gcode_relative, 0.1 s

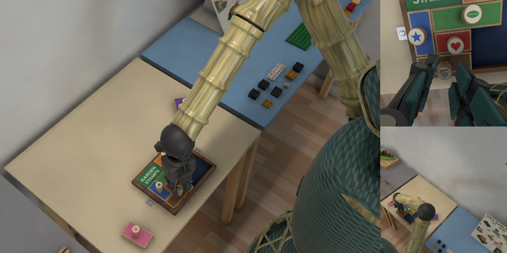R 520 157 89, 0 1 -100, -58 -82 -1, 27. Camera 246 648 1170, 25 -52 -81, -90 -44 0

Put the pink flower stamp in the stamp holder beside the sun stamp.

G91 G1 X3.8 Y12.8 Z10.5
